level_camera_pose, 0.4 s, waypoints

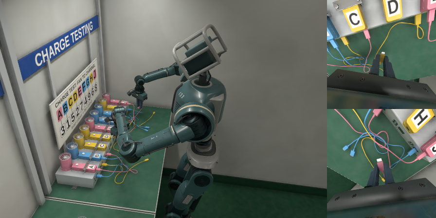R -115 948 1530, 1 100 2, -77 0 64, 15. L -192 948 1121, 1 100 1, 57 -1 82, 11. Base. Camera 1068, 3 53 85, 100 -6 0
R471737633501600502423500564015 L452737530501600501557499582011 B500500500

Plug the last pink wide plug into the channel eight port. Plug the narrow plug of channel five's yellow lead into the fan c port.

R459738630500600501490499599000 L440742523500600501513499599000
